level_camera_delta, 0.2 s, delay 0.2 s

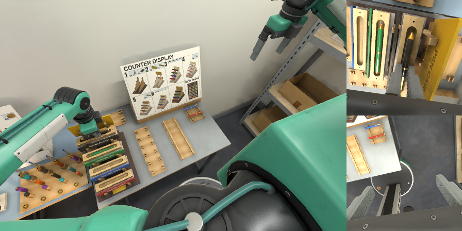R 352 325 494, 0 100 0, 92 0 39, 110. L -281 588 294, 0 100 -1, -43 0 90, 10. Base. Camera 1580, 4 83 55, 100 -5 0

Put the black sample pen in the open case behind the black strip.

R500500500500500500500 L500500500500500500504 B500500500
